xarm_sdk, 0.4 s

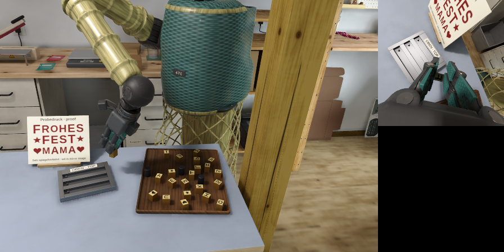R 665 21 957, 2 -50 -87, -100 -4 0, 21. Base. Camera 1269 607 1460, -79 -40 -47, -48 88 4
arm.set_servo_cartesian([664.6, 20.7, 957.3, -179.9, -30.0, -87.7])
arm.set_gripper_position(159)
base.move(0.0, 0.0, 0.0)

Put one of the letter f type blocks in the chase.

arm.set_servo_cartesian([704.7, -16.7, 950.0, -179.9, -29.8, -50.3])
arm.set_gripper_position(0)
